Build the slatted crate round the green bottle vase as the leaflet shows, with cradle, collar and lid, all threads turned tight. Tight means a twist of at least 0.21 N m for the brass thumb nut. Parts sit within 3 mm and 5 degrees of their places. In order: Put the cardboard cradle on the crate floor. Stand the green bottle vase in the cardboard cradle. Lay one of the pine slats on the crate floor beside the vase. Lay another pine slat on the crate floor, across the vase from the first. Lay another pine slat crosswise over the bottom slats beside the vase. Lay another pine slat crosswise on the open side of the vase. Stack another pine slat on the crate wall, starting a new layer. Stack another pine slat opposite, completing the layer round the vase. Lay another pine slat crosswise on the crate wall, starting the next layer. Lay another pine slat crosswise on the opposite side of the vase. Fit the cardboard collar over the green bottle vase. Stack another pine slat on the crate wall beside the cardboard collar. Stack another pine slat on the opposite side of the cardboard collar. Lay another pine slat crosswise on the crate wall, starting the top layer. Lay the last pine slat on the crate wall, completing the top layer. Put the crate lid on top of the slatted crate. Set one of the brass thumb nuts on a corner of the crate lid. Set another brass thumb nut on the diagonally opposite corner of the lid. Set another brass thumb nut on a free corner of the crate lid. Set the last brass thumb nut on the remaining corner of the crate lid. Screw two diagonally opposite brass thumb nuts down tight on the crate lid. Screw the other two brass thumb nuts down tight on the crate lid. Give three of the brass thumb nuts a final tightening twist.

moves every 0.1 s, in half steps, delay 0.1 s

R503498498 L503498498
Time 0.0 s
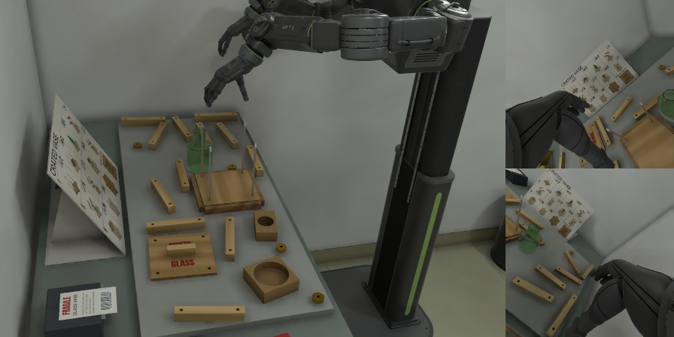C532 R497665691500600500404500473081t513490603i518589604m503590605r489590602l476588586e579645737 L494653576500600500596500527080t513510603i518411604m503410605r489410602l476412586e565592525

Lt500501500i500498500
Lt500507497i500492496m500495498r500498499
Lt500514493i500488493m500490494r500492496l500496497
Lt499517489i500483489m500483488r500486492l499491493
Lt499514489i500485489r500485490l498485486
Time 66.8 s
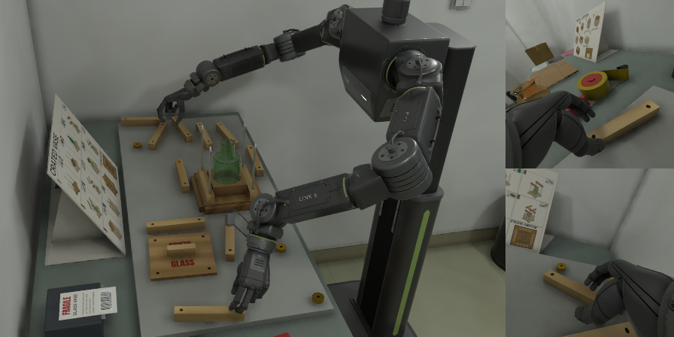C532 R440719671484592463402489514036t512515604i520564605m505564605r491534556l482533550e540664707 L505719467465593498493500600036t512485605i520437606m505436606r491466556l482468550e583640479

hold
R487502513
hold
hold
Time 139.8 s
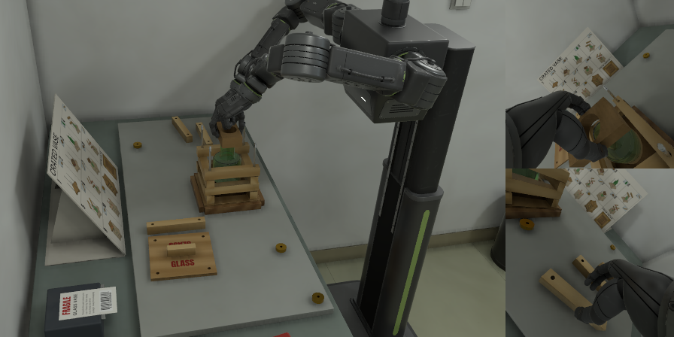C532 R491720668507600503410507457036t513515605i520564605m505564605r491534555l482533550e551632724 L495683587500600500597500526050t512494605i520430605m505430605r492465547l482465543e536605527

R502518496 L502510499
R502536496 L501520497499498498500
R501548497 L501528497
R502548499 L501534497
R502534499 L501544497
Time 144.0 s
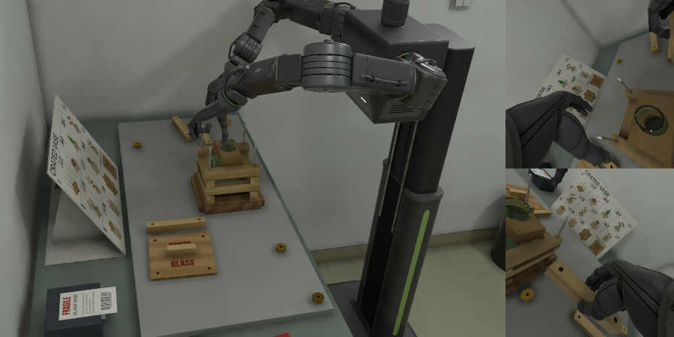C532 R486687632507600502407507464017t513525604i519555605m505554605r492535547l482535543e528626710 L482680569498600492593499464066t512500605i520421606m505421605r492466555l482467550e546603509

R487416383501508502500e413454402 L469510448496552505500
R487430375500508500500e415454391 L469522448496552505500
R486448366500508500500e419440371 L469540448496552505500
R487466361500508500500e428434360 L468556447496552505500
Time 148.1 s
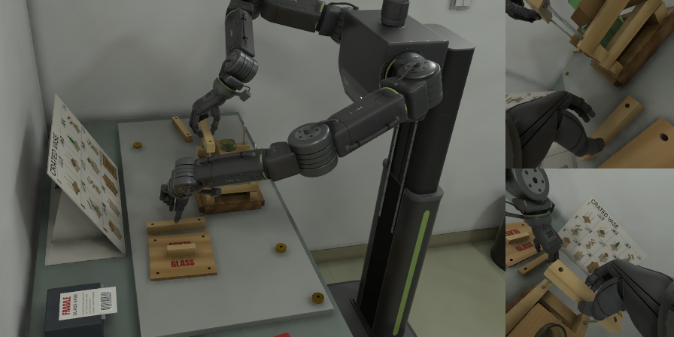C532 R480682583502600503404502473017t513525604i520555605m505554605r492536547l482535543e504613660 L464720542482598495525500403035t513485604i520437605m505437605r492466555l482467550e544651512

R503556501
R504574502e493540483
R504572502
R503560501
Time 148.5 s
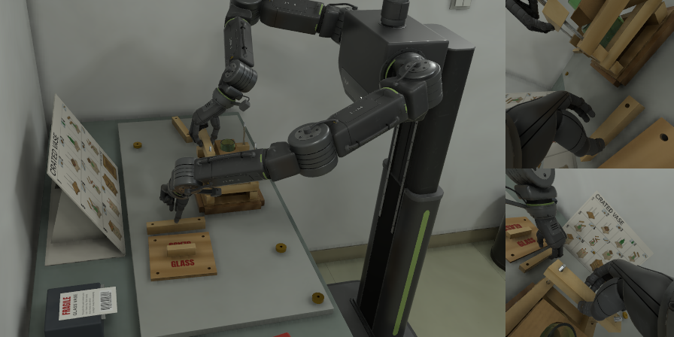C532 R480692583502600503404503472017t513525604i520555605m505554605r492536547l482535543e503618659 L464720542482598495525500403035t513485604i520437605m505437605r492466555l482467550e544651512

R503538501
R503520501
hold
hold
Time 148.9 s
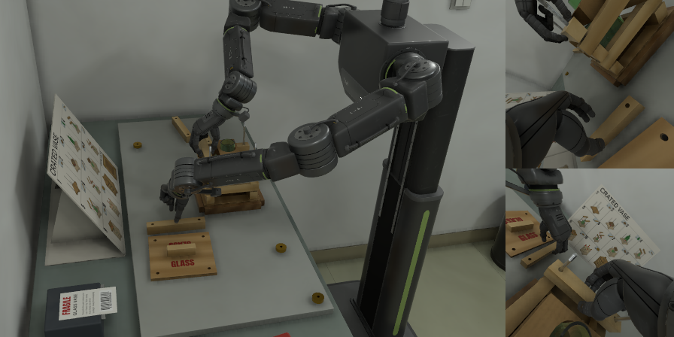C532 R480697583502600503404503472017t513525604i520555605m505554605r492536547l482535543e503621658 L464720542482598495525500403035t513485604i520437605m505437605r492466555l482467550e544651512

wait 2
R501494502t500507498i500497499m500495498 L504486502
R498486501t500499500i500499500m500499500 L504472502
R498468501i500501500m500501500 L504452499
R500450500t500499500i500502500m500502500 L506440498e502462479
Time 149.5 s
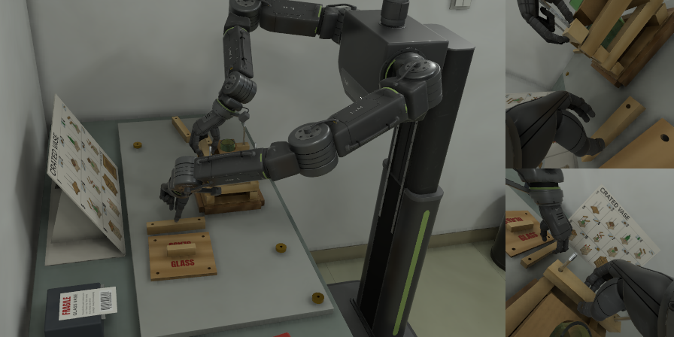C532 R480696583502600503404503472020t513522605i520555605m505554605r492536547l482535543e503620658 L464718542481598495525500403035t513485604i520437605m505437605r492466555l482467550e544649511

R501422504t500499500i500503500m500503500 L506438498
R501402516498500501500t500498500i500503500m500503500 L506446498
R498408550498500504500t500497500m500504500r500500501l500500501e517448561 L504464499
R497428587497498507500i500502500r500498503l500499503e526458594
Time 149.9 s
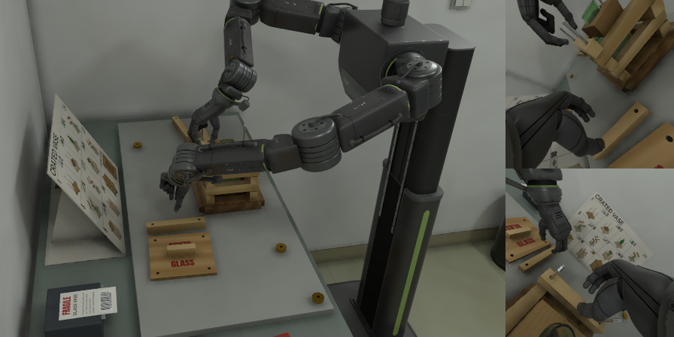C532 R479684583501600502404502472024t513521605i520558605m505558605r492536547l482535543e504613663 L464710542481598495525500403035t513485604i520437605m505437605r492466555l482467550e545643507

R494456618497498509500r500497504l500499502e535476622
R492476637497498509500t500499500r500499504l501499504e545492636
R492490641497498509500r500500503l500500503
R492496644497498509500r500500502
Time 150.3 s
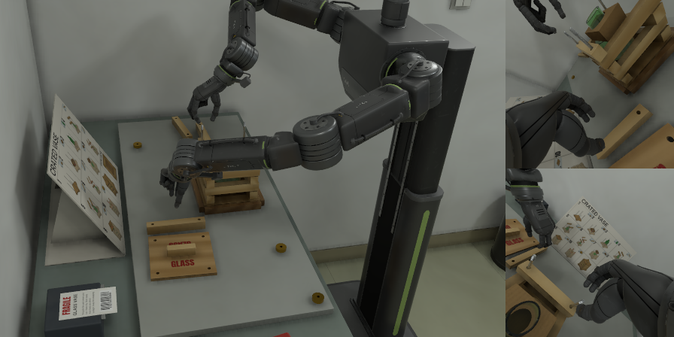C532 R478677601497600500404497471028t512519604i520560605m505560605r492534551l482534547e511610683 L464708542482598495525500403035t513485604i520437605m505437605r492466555l482467550e545643507

R494506643497498509500r500500502l500500501
R492514641497498509500r500500503l501499502
R493528638498498511500e590542618
R494542633497498509500e594552605
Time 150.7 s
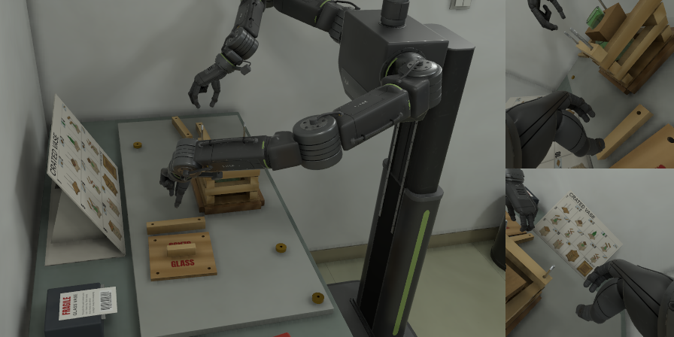C532 R476678623491600498405491470028t512519604i520560605m505560605r492534555l482533549e523616704 L464708542482598495525500403035t513485604i520437605m505437605r492466555l482467550e545643507

R495558627497498509500e592560588 L503498501
R497572619497498509500
R496584614498498508500
R497590609498500508500
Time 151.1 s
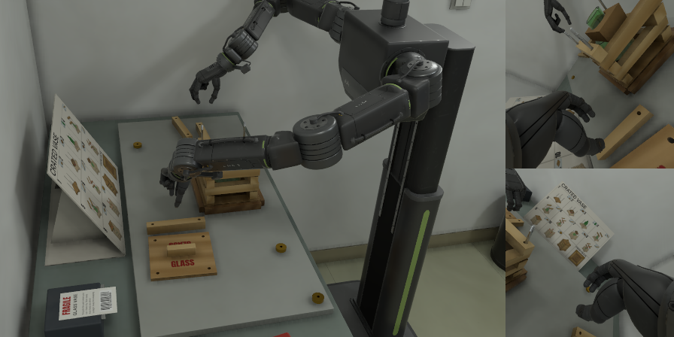C532 R474687642486599495406486469029t512519604i520560605m505560605r492534555l482533550e537625717 L464708542482598495525500403035t513485604i520437605m505437605r492466555l482467550e545643507

R496592604498500508500
R497588599498500508500
R499576583497498507500
R499558566
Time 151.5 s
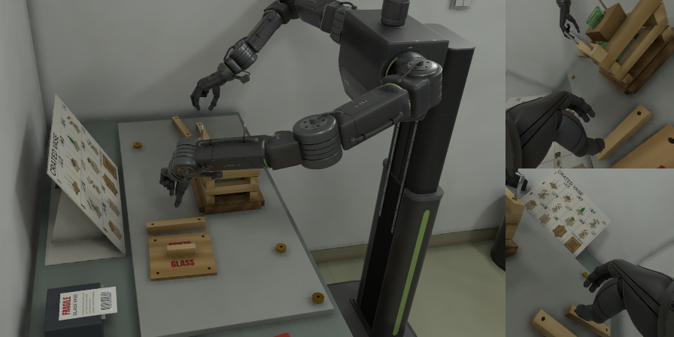C532 R473701658482598494407481469029t512519604i520560605m505560605r492534555l482533550e546630722 L464708542482598495525500403035t513485604i520437605m505437605r492466555l482467550e545643507

R501536540
hold
hold
hold
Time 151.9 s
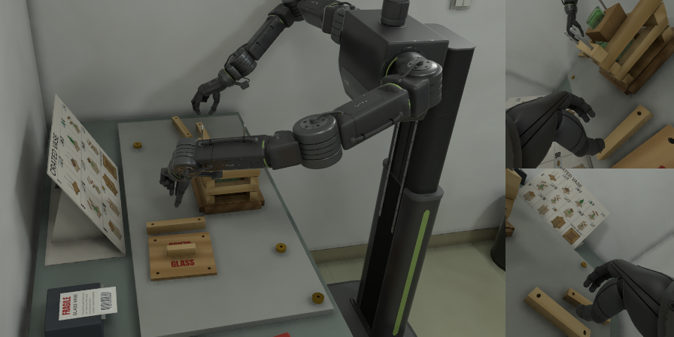C532 R473707665481598493407480469029t512519604i520560605m505560605r492534555l482533550e548631723 L464708542482598495525500403035t513485604i520437605m505437605r492466555l482467550e545643507

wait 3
L503498498
R502496496 L505500497
hold
hold
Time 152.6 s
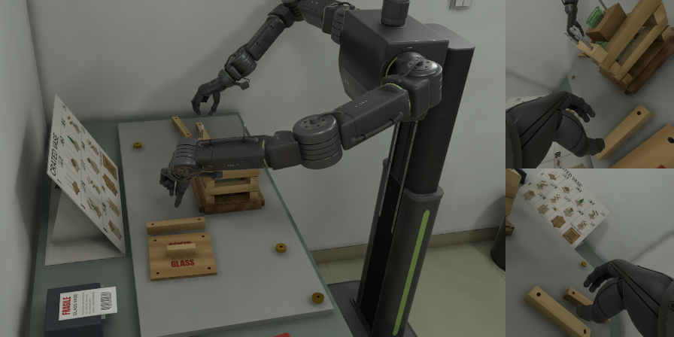C532 R473707665481598493407480469029t512519604i520560605m505560605r492534555l482533550e547631722 L464708542482598495525500403035t513485604i520437605m505437605r492466555l482467550e545643507

L503498498
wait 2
R502504499e496508498 L502502499e496506505
R502516499e496520498 L502516499e496520505
R502536499e496538498 L504536499e496538505
R503552498e493548497 L504552499e497552507
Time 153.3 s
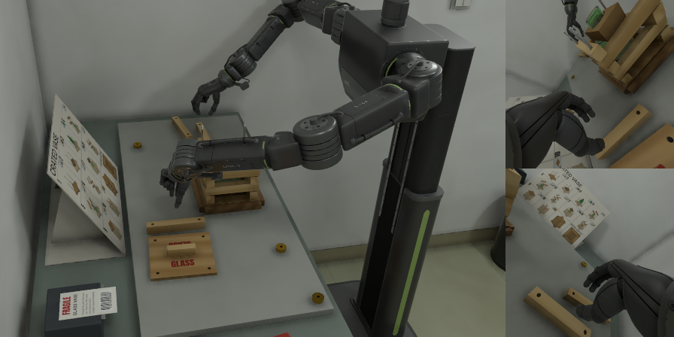C532 R472709665481598493407480469029t512519604i520560605m505560605r492534555l482533550e547633722 L464710542482598495525500403035t513485604i520437605m505437605r492466555l482467550e545645507

R503556498e492550496 L502556499e497556507
R502552499e496552498 L502552499e496554505
R502536499e500546500 L502538499e498544501
hold
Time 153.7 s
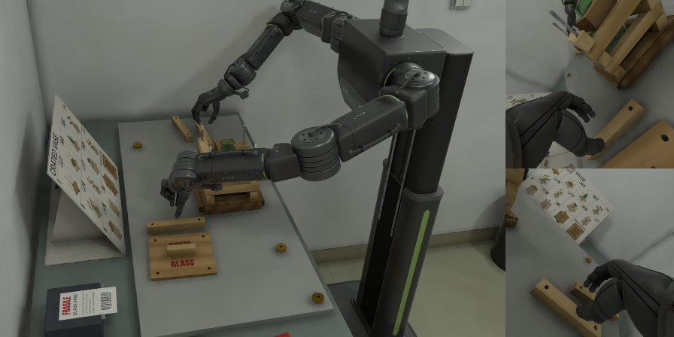C532 R472717665481598493407480469029t512519604i520560605m505560605r492534555l482533550e547641722 L464718542482598495525500403035t513485604i520437605m505437605r492466555l482467550e545653507

hold
L504500499
hold
hold
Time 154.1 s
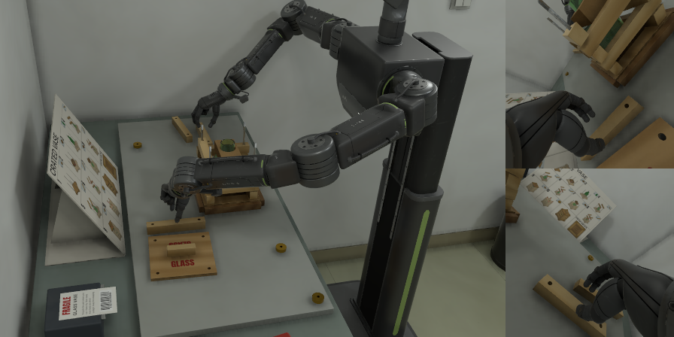C532 R472719665481598493407480469029t512519604i520560605m505560605r492534555l482533550e547643722 L464720542482598495525500403035t513485604i520437605m505437605r492466555l482467550e545655507

hold
R501520502501500502500t500496500i500504501m500504500
R502540503499502503500
R502554503i500503500
R503552501
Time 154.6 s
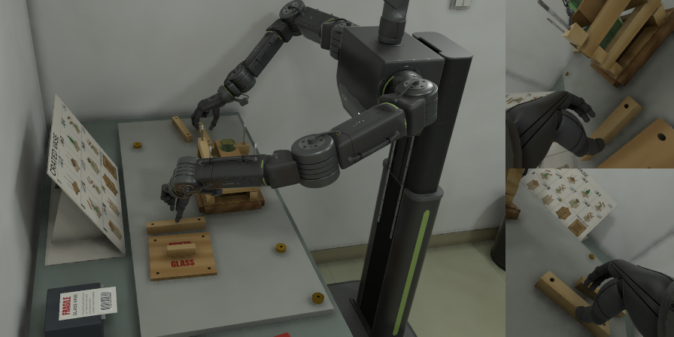C532 R472724665480598493407479469036t512515604i520563606m505564605r492534555l482533550e546644721 L464720542482598495525500403035t513485604i520437605m505437605r492466555l482467550e545655507

R502536499
hold
hold
hold
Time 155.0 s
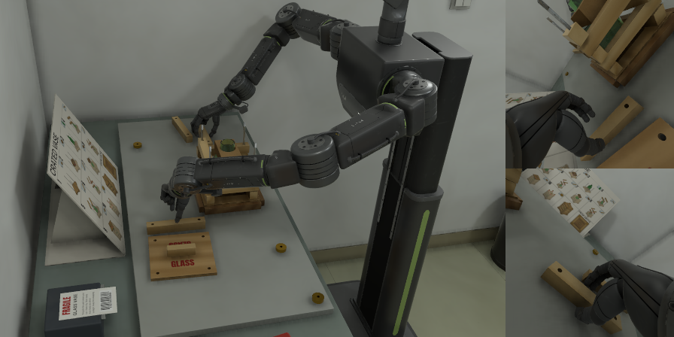C532 R472728665480598493407479470036t512515604i520563605m505564605r492534555l482533550e543645720 L464720542482598495525500403035t513485604i520437605m505437605r492466555l482467550e545655507

hold
Rt500504500i500497500m500497500
Rt500506500i500495500m500495500
Rm500495500
Rt500505500i500496500m500495500
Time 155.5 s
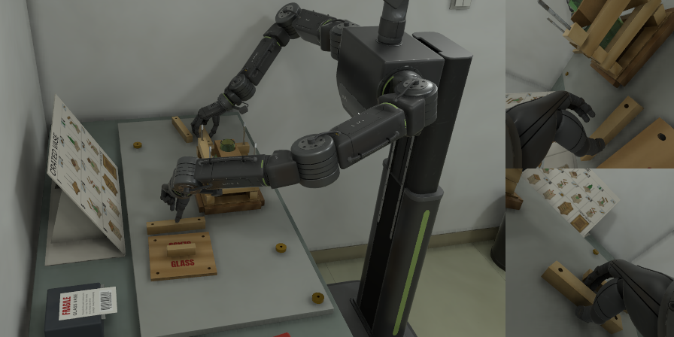C532 R472728665480598493407479470029t512519604i520560605m505561605r492534555l482533550e543645720 L464720542482598495525500403035t513485604i520437605m505437605r492466555l482467550e545655507

Rt500504500i500495500m500495500
Rt500504500m500495500
Rt500504500i500495500m500495500
Rt500502499i499499500m500498499
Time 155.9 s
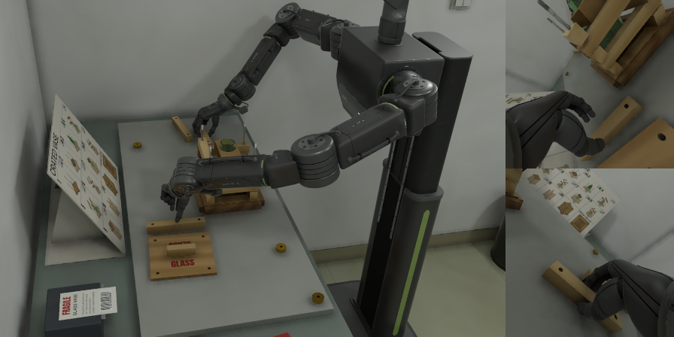C532 R472728665480598493407479470020t512523605i520556605m505556606r492534555l482533550e543645720 L464720542482598495525500403035t513485604i520437605m505437605r492466555l482467550e545655507

Rt501508498i499497499m500496498r500500499l500500499
Rt502515496i499494498m500494497r500500497l500500498
Rt502516495i499493498m500493497
Rt501516495i499493498m499492497l501500498
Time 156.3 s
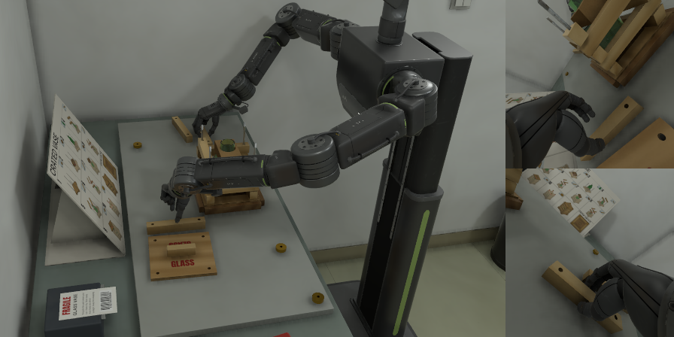C532 R472728665480598493407479470018t513524604i520555605m506555605r492534554l482533548e543645720 L464720542482598495525500403035t513485604i520437605m505437605r492466555l482467550e545655507

R502496499i499492498r500500498l501500498
R503478498r500500498
R504456495r500500498l500500498
R509426477
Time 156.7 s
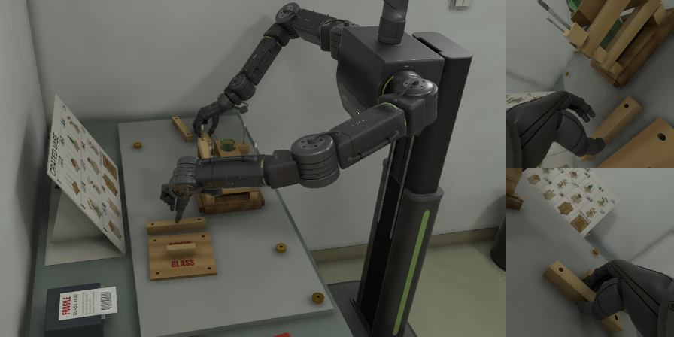C532 R472727665480598493407479470018t512524604i520554605m505554605r492534551l483533546e544645721 L464720542482598495525500403035t513485604i520437605m505437605r492466555l482467550e545655507

R514404457r499500498l500500498
R520394430
R527394411502502499500
R529396400r500501498l500501499
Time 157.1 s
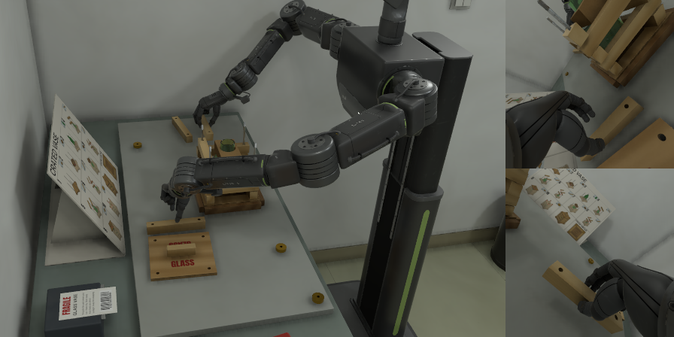C532 R474713659479598493407478470017t512524604i520554605m505554605r491534549l482533544e547642722 L465720542482598495525500403035t513485604i520437605m505437605r492466555l482467550e545655507

R531398396e451476475 Le499502503
R532398395500502500500e442472469
R532398395e434464460
R532398395500502500500e425456447
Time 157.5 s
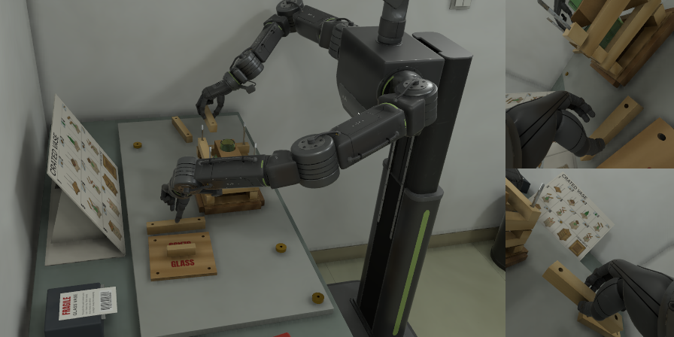C532 R478697643480598494407479471017t512524604i520554605m505554605r492535548l482534543e539638718 L464720542482598495525500403035t513485604i520437605m505437605r492466555l482467550e545655507

R532398395500502500500
R535404391
R538412386500502500500
R547430381500502500500e411434391
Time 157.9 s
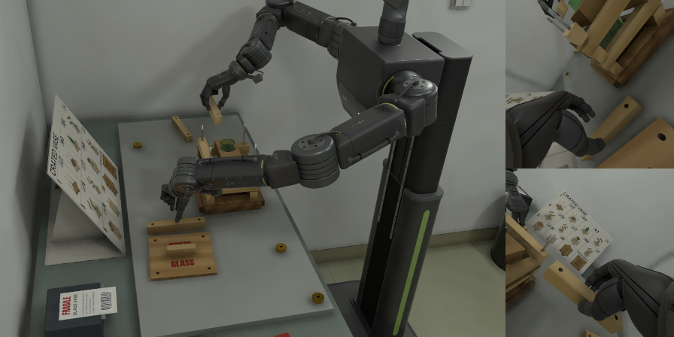C532 R483682626480598494406479472017t512524604i520554605m505554605r492535548l482534543e526631708 L464720542482598495525500403035t513485604i520437605m505437605r492466555l482467550e545655507

R555448375500502500500e415414369
R565468373500502500500e426394350
R575482376e444386330
R588492388500504500500e466382327
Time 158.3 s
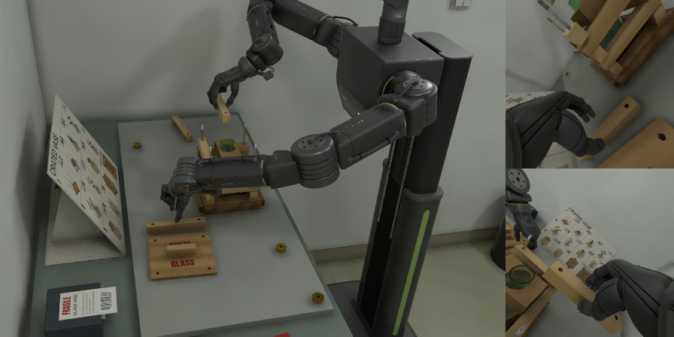C532 R491674607480598494406479474017t512524604i520554605m505554605r492535548l482534543e514616686 L464720542482598495525500403035t513485604i520437605m505437605r492466555l482467550e545655507

R598496406e492386329
R593498431e510402352
R580498455e521422386
R555500477e519452429
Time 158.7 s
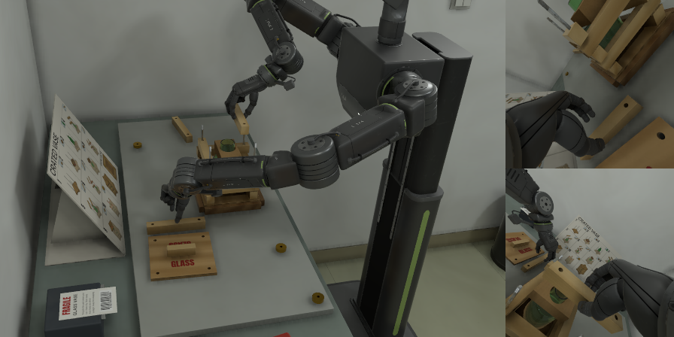C532 R505673592479598494406479475017t512524604i520554605m505554605r492535548l482534543e514600662 L465720542482598495525500403035t513485604i520437605m505437605r492466555l482467550e545655507

R530500491500500500500e511476463
hold
hold
hold
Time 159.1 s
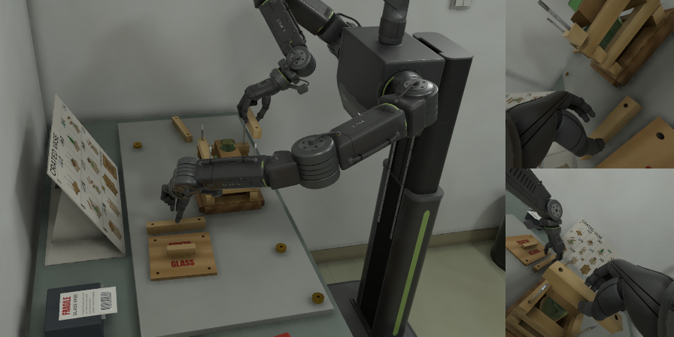C532 R510674590479598495406478475017t512524604i520554605m505554605r492535548l482534543e515596658 L465720542482598495525500403035t513485604i520437605m505437605r492466555l482467550e545655507

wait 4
R502500503
hold
hold
hold
R500512500501500494500e502498496
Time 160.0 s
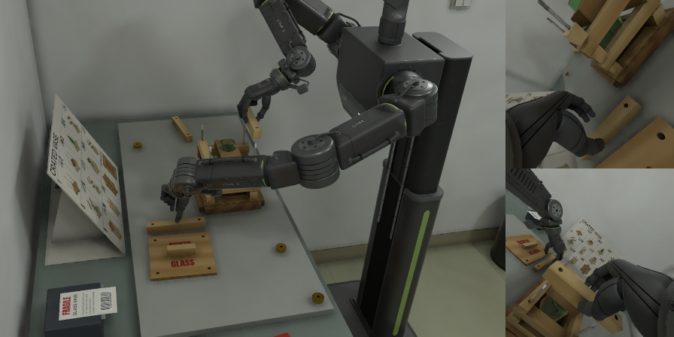C532 R510674590479598495406479475017t512524604i520554605m505554605r492535548l482534543e515596658 L464720542482598495525500403035t513485604i520437605m505437605r492466555l482467550e545655507

R499526498500500490500t500515496m500493498r500501499l500501499e503494491
R499530498500500490500e504492485
R500528500e505492482
R503526501e502494479
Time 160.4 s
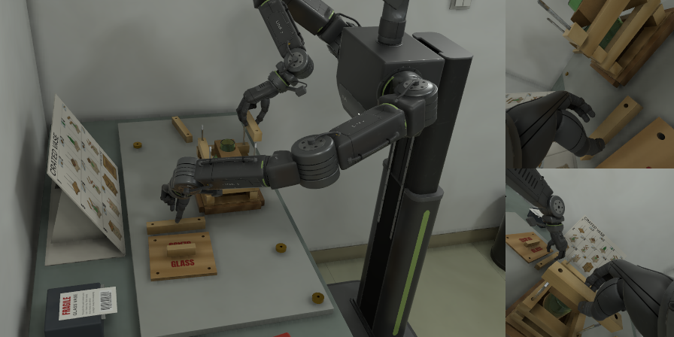C532 R510677590483598495405483475018t511524605i520554605m505555605r492535547l482535543e516595656 L464720542482598495525500403035t513485604i520437605m505437605r492466555l482467550e545655507

R504526502e501496477
Re500498483
R502514503
hold
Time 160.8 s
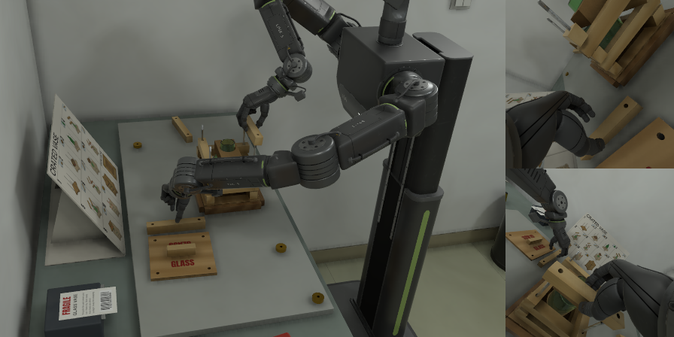C532 R510680590484599495405483475017t511525604i520554605m505555605r492536547l482535542e516594653 L465720542481598495525500403035t513485604i520437605m505437605r492466555l482467550e545655507

Rt503515495r500501500
hold
hold
R501496502
R501488502
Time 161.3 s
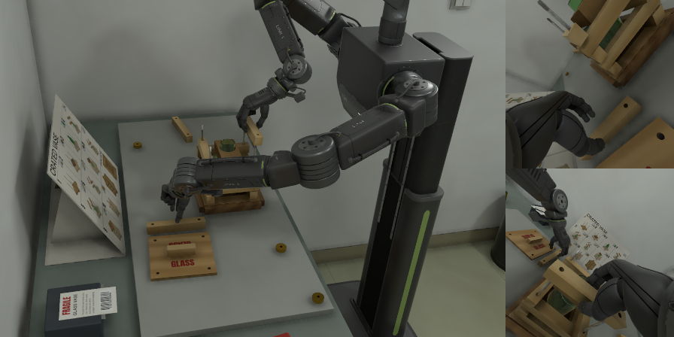C532 R510681590484599495405483475017t511525604i520554605m505555605r492536547l482535542e516594653 L465720542482598495525500403035t513485604i520437605m505437605r492466555l482467550e545655507

R501480502
R501476502
R504480502
hold
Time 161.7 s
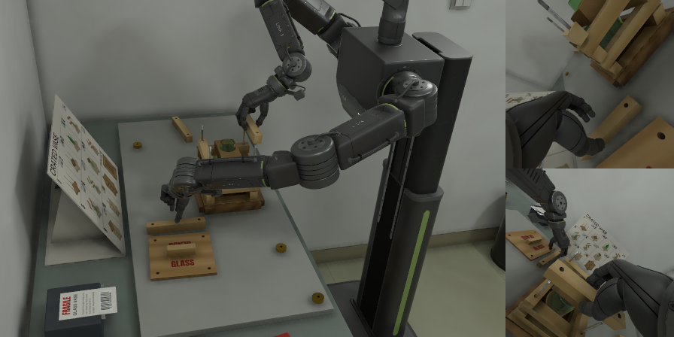C532 R510678590484599495405483475017t511525604i520554605m505555606r492536547l482535542e518593655 L464720542482598495525500403035t513485604i520437605m505437605r492466555l482467550e545655507

hold
hold
hold
R499504498504504488500t504515496m500492497
R498510497507508478500e497504502
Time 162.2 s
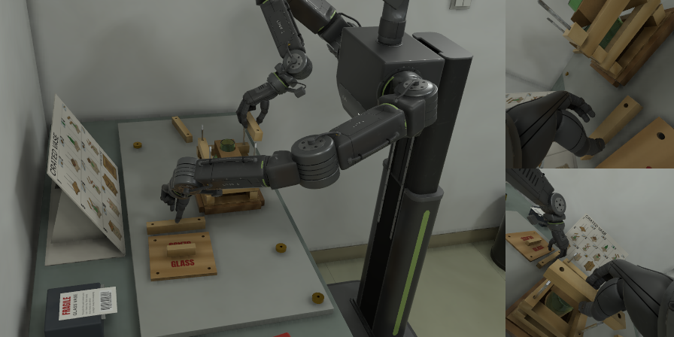C532 R510677590484599495405483475017t511525604i520554605m505555606r492536547l482535542e518593655 L464720542482598495525500403035t513485604i520437605m505437605r492466555l482467550e545655507

R498514497507508478500e496506501
R499516498503504486500e493508497
R501520502e491512494
R503524501
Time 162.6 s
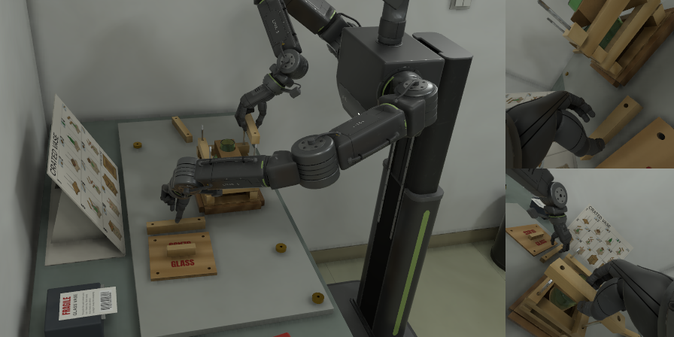C532 R509680590494600498403494478017t513524605i520554605m506554605r492536547l482535542e517594655 L464720542482598495525500403035t513485604i520437605m505437605r492466555l482467550e545655507

R504520502
hold
hold
R501506502
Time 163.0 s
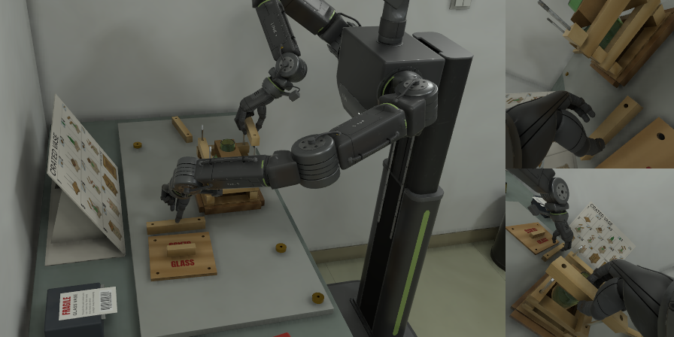C532 R509682590494600498403494478017t513524604i520554605m506554605r492536547l482535542e516595654 L465720542482598495525500403035t513485604i520437605m505437605r492466555l482467550e545655507

Rt500515495
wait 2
R501496502
R501488502
R501482502
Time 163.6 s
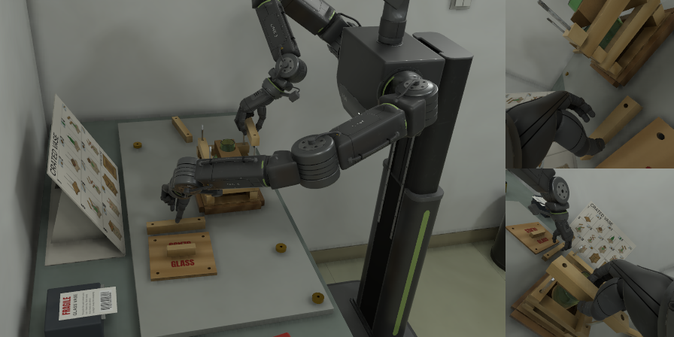C532 R509682590495600498403494478017t513524604i520554605m506554605r492536547l482535542e516595654 L465720542482598495525500403035t513485604i520437605m505437605r492466555l482467550e545655507

R501476502
R504480502
hold
hold
